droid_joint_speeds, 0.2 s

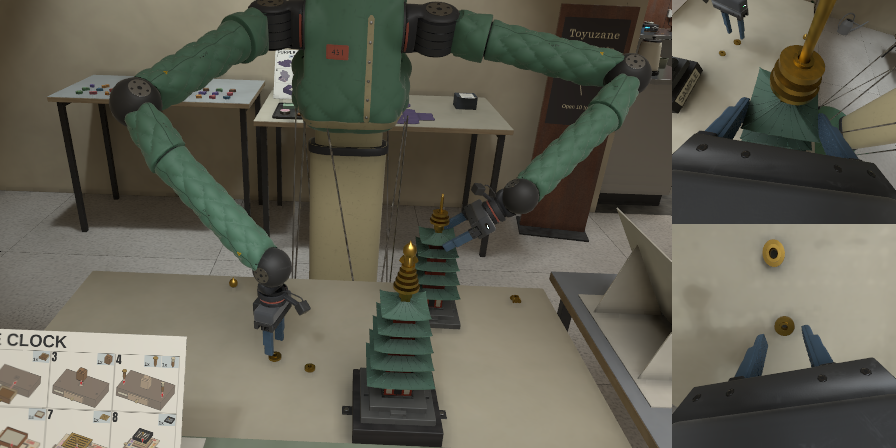R joints 76 32 -119 88 77 -53 -10, 750 -163 47, 0 0 -100, 96 -30 0, 49. L joints 67 73 -105 119 130 -33 -88, 535 257 237, -2 -81 -58, -100 3 0, 92. Torso joints 841. Base. Camera 1816 -12 889, -90 -1 -44, -2 100 3

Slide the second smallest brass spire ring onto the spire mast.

[-0.01, 0.00, 0.00, 0.00, -0.01, 0.00, 0.00, 0.56, 0.00, 0.00, 0.00, 0.00, 0.00, 0.00, 0.00, 0.21, 0.000, 0.000, 0.000, 0.00]
